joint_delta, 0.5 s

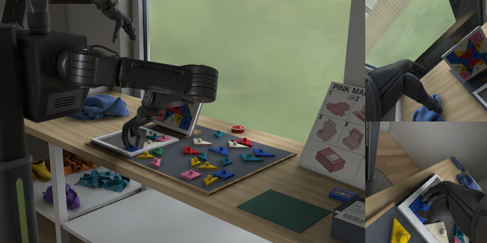R joints 80 45 -110 121 91 -38 -34, 341 -52 38, -1 0 -100, -21 98 0, 19, tips 12 23 105, 20 54 105, 5 54 105, -8 35 50, -18 34 45. L joints 139 50 -121 108 91 -67 56, 529 209 364, 0 0 -100, -100 0 0, 81, tips 13 10 103, 18 -89 104, 3 -90 105, -11 -90 102, -24 -88 86. Torso joints 670. Base. Camera -681 -1322 624, 68 68 -29, 71 -71 0

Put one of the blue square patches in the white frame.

R522526515528518483504504t501499500i499502500m501503500r500500503l500500502 B500500500
